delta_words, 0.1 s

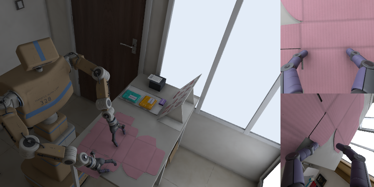R -50 1262 724, 68 69 25, 64 -73 26, 44, tips 0 -30 146, 0 30 147. L -8 1279 951, 38 91 -16, -40 0 -92, 96, tips 0 56 146, 0 -57 146. Base. Camera 1297, 7 66 74, 100 -10 0

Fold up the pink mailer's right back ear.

R right 3 up 4 away 9 tipaway 1 open 2t500499501i500501500 L down 13 away 1 tipaway 0 close 3t500502500i500506502 B500500500
